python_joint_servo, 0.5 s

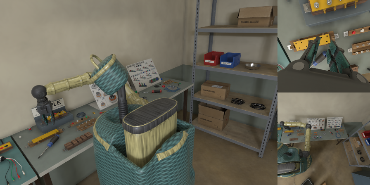R joints 111 13 87 98 103 93 -67, 663 157 114, 13 -8 -99, -48 -88 1, 31. Torso joints 404. Base. Camera -537 464 735, 66 -64 -39, -71 -70 -6
arm.servo_j([1.939, 0.220, 1.525, 1.704, 1.793, 1.626, -1.173])
arm.gripper.move(0.031)
torso.move(0.404)
base.move(0.000, 0.000, 0.000)

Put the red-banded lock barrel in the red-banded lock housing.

arm.servo_j([1.893, 0.041, 1.530, 1.386, 1.705, 1.595, -1.619])
torso.move(0.403)
